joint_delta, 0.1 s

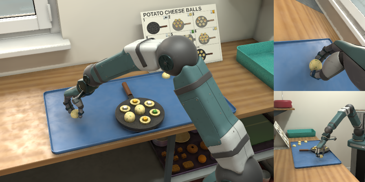R joints 6 33 94 17 0, 694 -55 50, 0 0 -100, 99 -11 0, 35, tips 15 21 125, 23 70 125, 7 71 125. Torso joints 489. Base. Camera -2 562 775, 46 -68 -57, -83 -56 1

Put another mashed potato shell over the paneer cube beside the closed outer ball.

R500489496514500485t500507499i500497499m500497499 B500500500
